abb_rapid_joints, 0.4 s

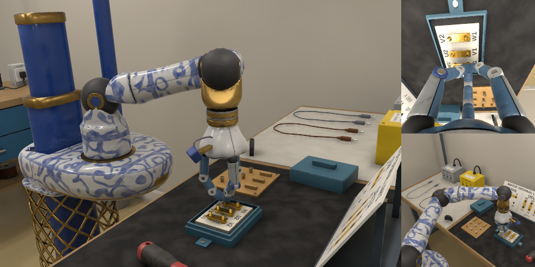R joints -32 78 -98 93 78 96 151, 539 -128 49, 0 -1 -100, -84 55 -1, 0, tips 0 -6 144, 6 4 145, -7 4 145. Torso joints 424. Base. Camera 900 -715 402, -55 78 -31, 83 56 -5
MoveAbsJ [-31.7,78.5,-97.6,92.7,78.0,96.3,150.8], vmax, fine, tool0;
g_MoveTo 0.0;
Set_thumb [0.0,-5.8,144.4];
Set_index [6.4,3.9,145.0];
Set_middle [-6.8,4.1,144.6];
Set_torso [424.1];
Set_base [0.0,0.0,0.0];

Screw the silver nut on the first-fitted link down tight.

MoveAbsJ [-31.6,77.6,-96.6,92.7,77.3,95.7,138.9], vmax, fine, tool0;
g_MoveTo 12.9;
Set_thumb [0.0,-15.5,147.0];
Set_index [12.7,7.6,146.6];
Set_middle [-13.1,7.2,146.3];
Set_base [0.1,0.0,0.0];
